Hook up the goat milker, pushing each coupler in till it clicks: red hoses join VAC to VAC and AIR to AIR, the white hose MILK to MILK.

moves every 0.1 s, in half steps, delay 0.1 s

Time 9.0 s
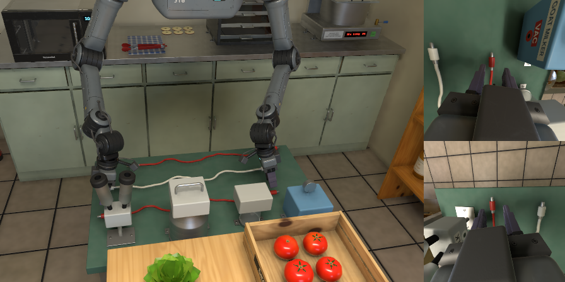C535 R422726472481597484465509593040e400634555 L571728506528596495514491401040e580638588

R505508487509508505500 L504502502510486503500
R501504494502504502500 L502500500504494500500
R500502498 L500500500
hold
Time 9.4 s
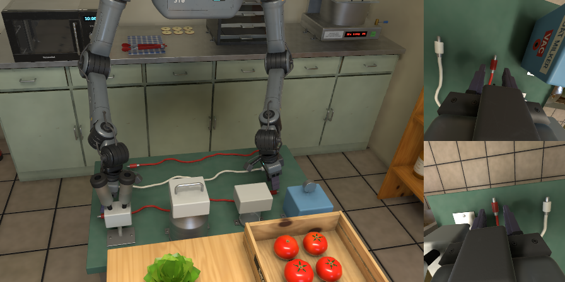C535 R423729469475597493473500596040e407636547 L573729506525597507526500403040e574640584

hold
hold
hold
R500514500 L502514500
R502528500502502500500 L502528502500502502500
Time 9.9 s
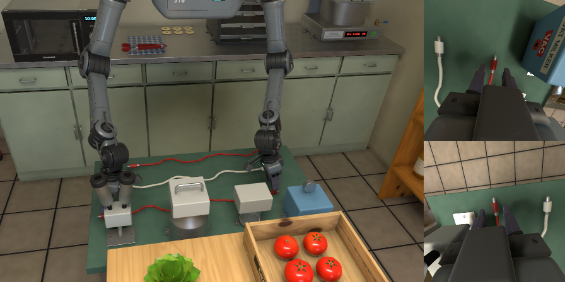C535 R423729469475597493473500596040e407636547 L572729506525597507526500403040e574640584

R502538500 L500538502
R502542500500502500500 L500542500500502500500
R500538502e510498479 L500536500
R502528500e506498481 L500528500
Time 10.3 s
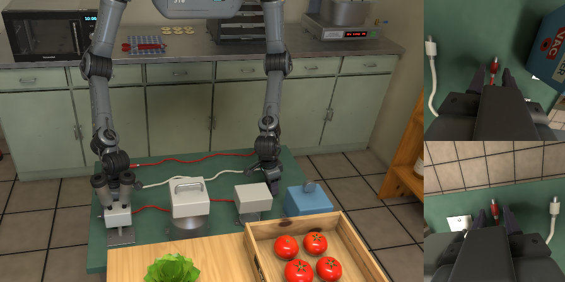C535 R423737469475597494474499597040e410636543 L573737507525597507525500403040e573640581

R500518500e505498489 L500520500
R500510500 L500512500
L500504500
hold
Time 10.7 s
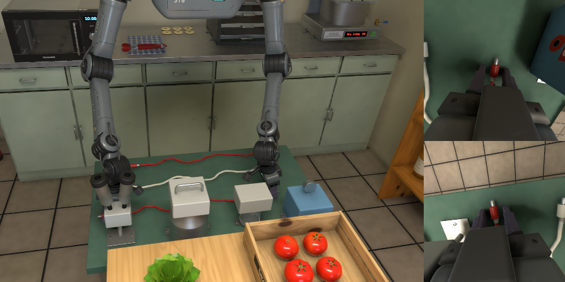C535 R423741469475597494475500597039e411635540 L573741506525597507525500403040e572640579

hold
R500502500500500500460 L500502500500502500460
hold
L500502500500500500500
hold
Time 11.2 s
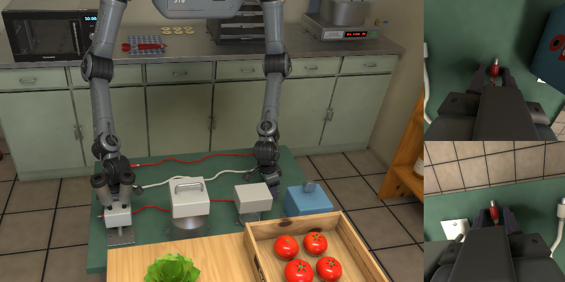C535 R423741469475597493475500597038e411635540 L573741506525597506524500403040e572640579

hold
hold
L502502500
hold
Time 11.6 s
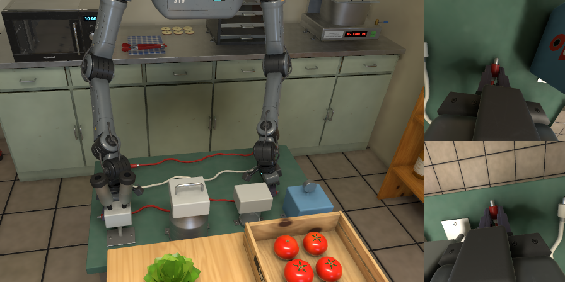C535 R424741468475597493475500597016e411635540 L573741506525597506524500403017e572640579

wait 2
R501484508 L500484502
R503464512 L496464504
R510440517500494498500 L487442510500506500500
R519422524500488498500 L479424510498514500500
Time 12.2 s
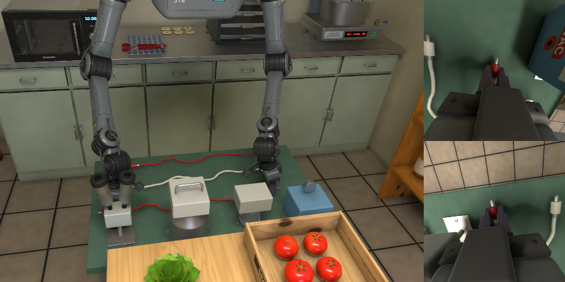C535 R424736470475597493474500597016e409636544 L572736507525597506524500403017e573640581

R530410535500476498500 L469412514498526502500
R545408541500464498500 L462410516498538502500
R553416540498458496500 L459422515496544502500
R557428540498454496500e482494540 L459436511496548502500
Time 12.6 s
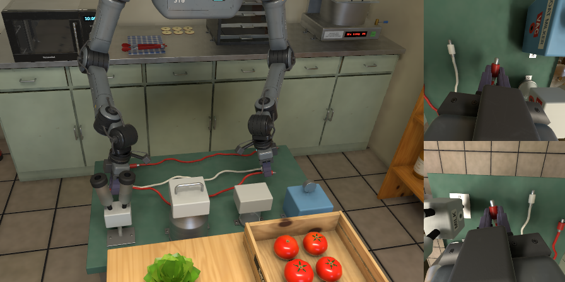C535 R432716478479597487454502589016e403636557 L565717510524597498501498400017e578639592

R559444538498454496500 L461450508496548502500
R558454530498454496500 L460462506496548502500
R562464529500454496500 L464472504496548502500
R561470525500454496500 L470478501496548502500e521492504
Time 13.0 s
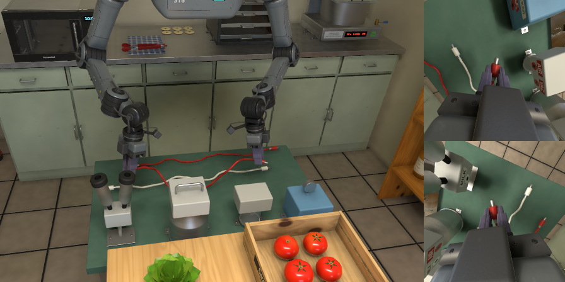C535 R445704486487597479426505568016e399634564 L556706512520597487465495406017e584637598

R559476522497454494500 L472484499496546502500e518492502
R558480518497456494500 L477490495496546502500e514494502
R556486514498456496500 L475500495496548504500e512494501
R559490509498456496500 L483502490496548502500
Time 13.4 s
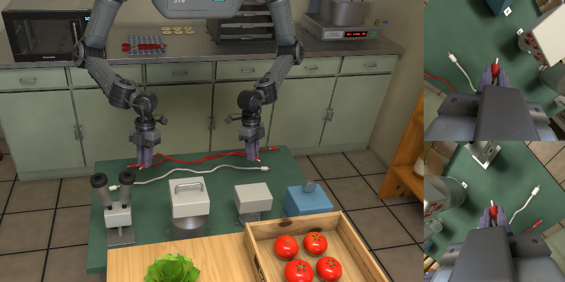C535 R457699490498597475408508538016e397633564 L550704511512597478434491425017e588635599

R559494501497456494500 L486508485496546502500
R556500498499454494500 L490514481496546502500
R555506490500454496500 L495522474496546502500
R556510482498456496500 L500526468496546502500
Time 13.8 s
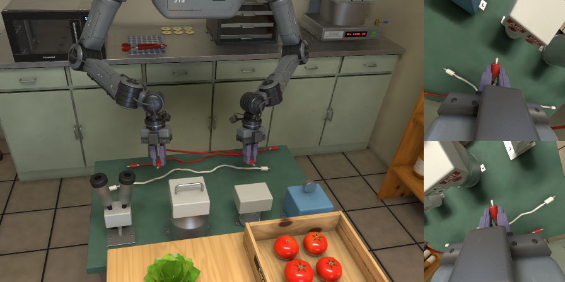C535 R470698490510596474401512504016e396632556 L547706508502596472412488454017e593633596

R551514468498464496500 L505532459496538502500
R542518461498474498500e524502447 L509536453498528502500
R531516458500486498500e525502455 L511534454500516502500
R520514462 L512526460
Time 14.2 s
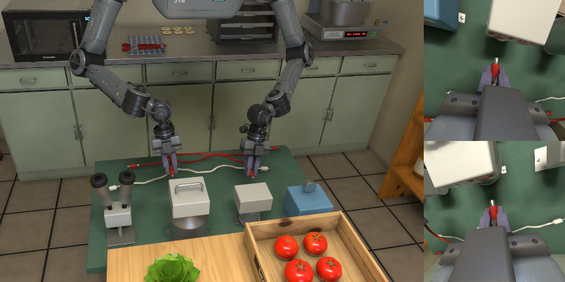C535 R481702483518595476403513480016e401633546 L549713499493596471403486478017e595632587

R511510473 L507520473
R504506483500500500500 L504512481
R501502490 L503506490
R502502496
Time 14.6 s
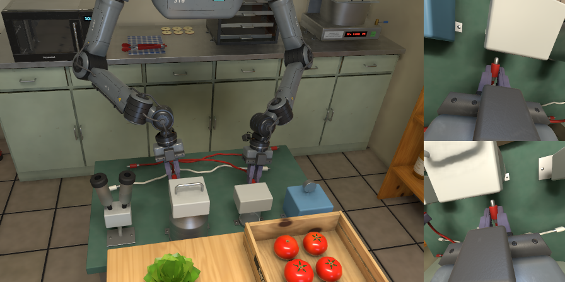C535 R483703478519595477403514479016e405633541 L550717493492596472403486479017e593633582

hold
hold
R500500500
hold
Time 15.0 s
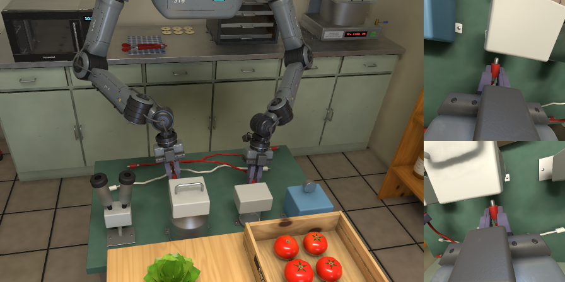C535 R483704477519595477403514479016e405633540 L551717493492596472403486479017e593633581

hold
R504498496 L502500496
R505498489 L503500492
R505498487 L505500487
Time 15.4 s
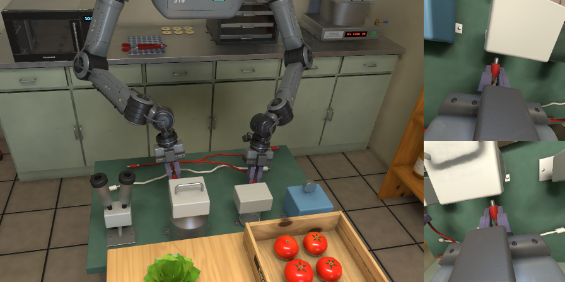C535 R483703477519595477403514479016e406633540 L551717492492596472403486479017e593633581

R503498490 L503500490
R503500490 L501500490
R503500488 L503500488
R504496479498500500500 L506496479498500498500
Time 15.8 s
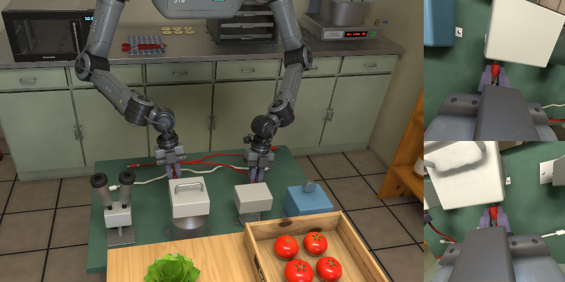C535 R484703474519595477403514479016e407633539 L551717490492596472403486479017e592633579

R503492472496502498500 L509492471496498498500
R506490461 L512490460494496501500
R507488451494504499500 L516486450e504494479
R508486443492506497500 L516484448494496499500
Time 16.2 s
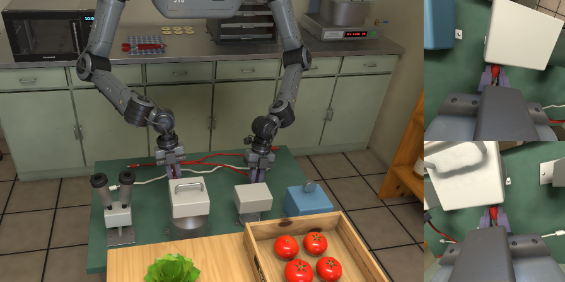C535 R484703473519596477403514479016e409633537 L552717488492596471403486479017e591633577

R506484447 L518484444490494499500
R505482439 L521482437
R507480435490506497500 L523480433490494497500
R506480431 L523480433490494497500
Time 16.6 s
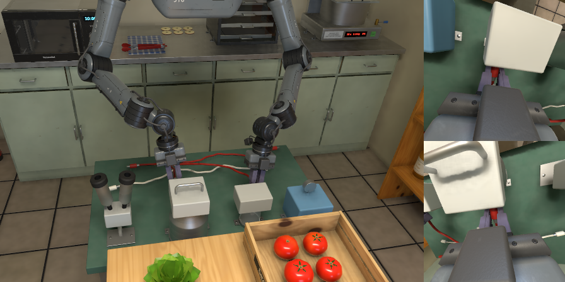C535 R485703473519596478403515479016e410633536 L552717487491596472404485478017e591633575

R506480433 L523478433
hold
R505480439 L521480435
R505486455490504499500 L517484452490494497500
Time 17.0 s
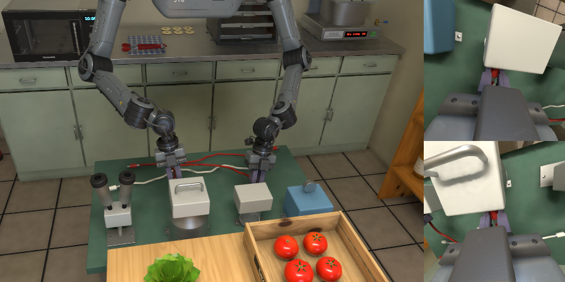C535 R485703472519596478403515479016e411633535 L552717487492596472403485479017e591633574

R503490473494502501500 L509490473494498497500
R501496490496500500500 L503496492496500496500
R500500504498498500500 L498502504498500498500
R499502506 L497502506
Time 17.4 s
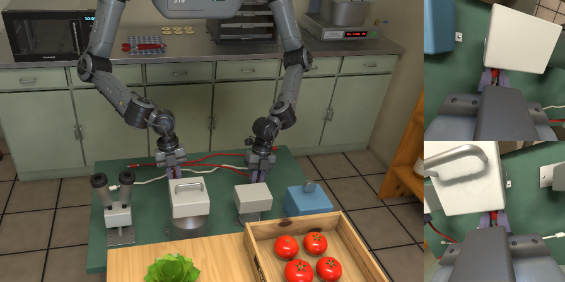C535 R485703472519596477403514479016e410634536 L552717487492596472403486479017e591633576

L497502506500502500500
hold
hold
R500500502 L498500504500500500500
R500500500500500500520 L500500500500500500520
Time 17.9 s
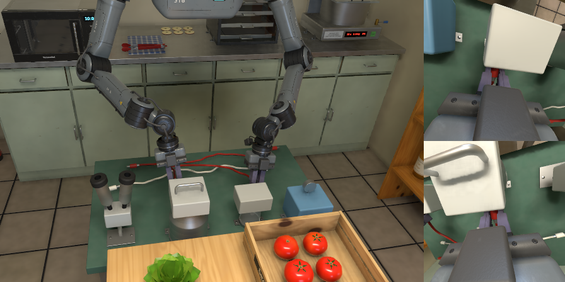C535 R485703472519595477403514479016e409634537 L552717487493596472403486479017e591633577

hold
R500500500
hold
hold
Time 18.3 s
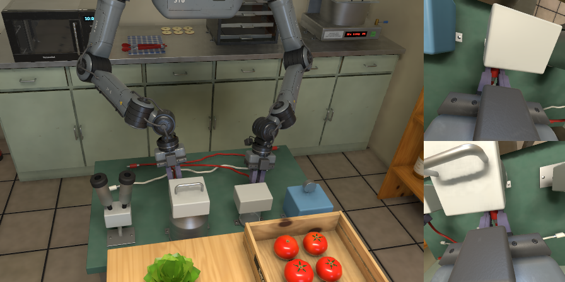C535 R485703472519595477403514479016e409634537 L552717487493596472403486479024e591633577

hold
hold
hold
hold
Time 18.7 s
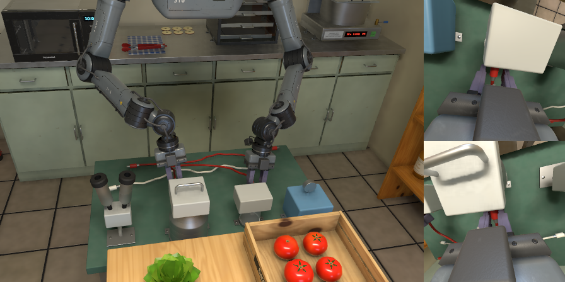C535 R485703472519595477403514479026e409634537 L552717487492596472403486479037e591633577

hold
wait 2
R495484513 L497484512
R487466528 L497466530500498500500
R471460548500506502500e470500536 L499456559500492500500e524494552
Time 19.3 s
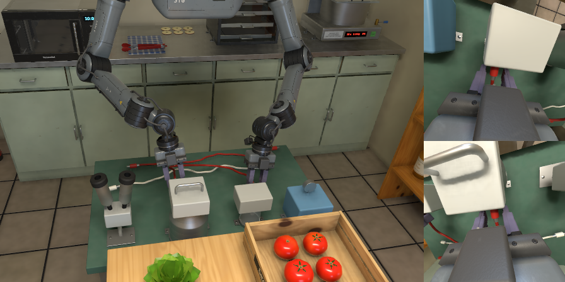C535 R484702472519595477403514479036e409634538 L552716488493596472403486479037e592633578

R452464560500516502500 L501454578502484498500
R431478568502530504500 L507466594504470498500
R415496568502542504504 L511480599504456498504
R412512560502546504500 L517494595504450498500
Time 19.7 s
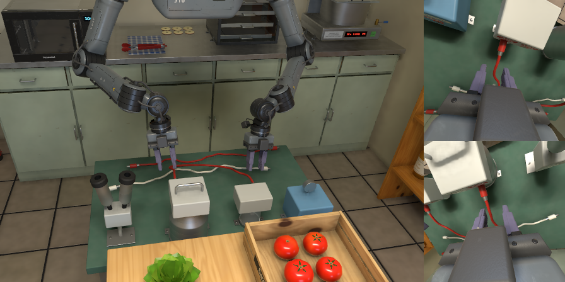C535 R474694485515596475401513491036e401634550 L552707504497596472407488466037e596632592

R415522550503546506500 L520504584504450498500
R418528540503548506500 L522512572506450495500
R419532535503548506500e451468530 L524516566506450495500
R421536531503546506500e458470521 L523520560504450498500
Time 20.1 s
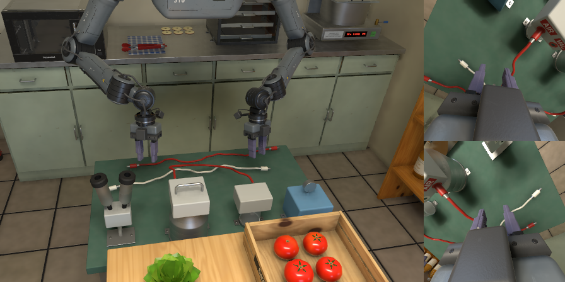C535 R456699496502597474404509527040e388628563 L557707523510597477426491434041e599628607

R424540525503546506500 L524522554504450498500
R428546520503548506500 L526528547504450496500
R429550516503548506500 L523532542504452496500
R433554512502546504500 L524536536506452497500
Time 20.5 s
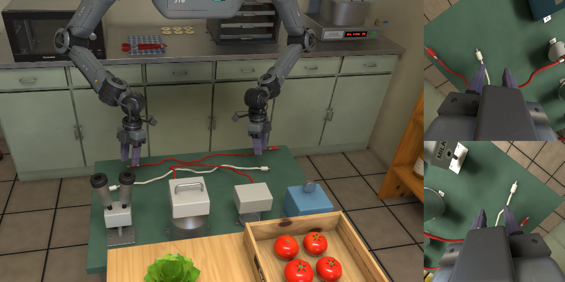C535 R438708502489597478420505560040e382623568 L562712535519597485456495410041e600626612

R439558509502544504500 L524542532506452497500
R448556506500540504500 L521544524504458496500e474514501
R464552500500532504500 L517542512502466496500e479514492
R478546499500520504500 L511538505502478498500e481512492
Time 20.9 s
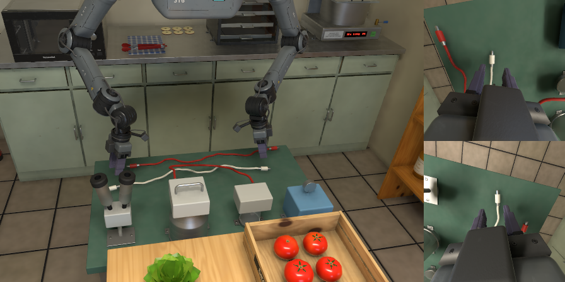C535 R425720504480597485444501583040e384624572 L567721542525597497490499401041e594629615

R488536499500510502500 L504534502502490500500e485510492
R494522499 L502522502500496500500
R498510500 L500510500
R502504502
